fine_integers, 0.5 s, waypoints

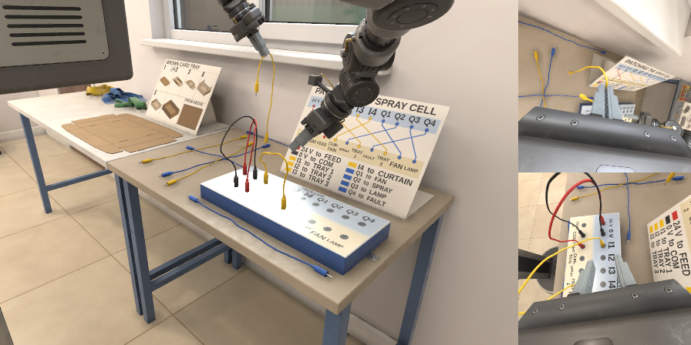R 594 -77 917, -11 63 -77, 98 17 0, 36. L 778 223 1100, 35 -45 -82, -3 -88 47, 2. Base. Camera -83 -600 1208, 66 64 -40, 70 -71 1
59411,-7750,91681,-16350,-19519,-5973,3621,77847,22257,109993,26104,763,4776,234,0,0,0

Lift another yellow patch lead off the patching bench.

59395,-7761,91690,-16359,-19500,-5979,3621,67863,15284,120417,24601,-2468,2015,13,-3,-2,-2
